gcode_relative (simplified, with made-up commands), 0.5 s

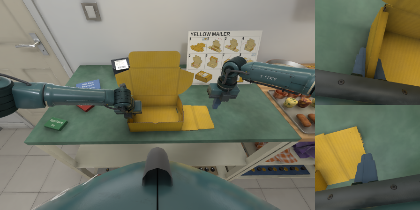R 513 -273 65, 0 0 -100, -3 -100 0, 0. L 509 124 19, 42 1 -91, 4 -100 0, 9. Base. Head 0 48. Camera 103 0 524, 67 0 -74, 0 -100 0

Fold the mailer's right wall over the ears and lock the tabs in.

T1 G91 G1 X0.3 Y-5.8 Z-7.2 A-0.3 B0.0 C3.4 S0.3
T2 G91 G1 X0.0 Y0.0 Z0.0 A0.0 B0.0 C0.0 S0.0
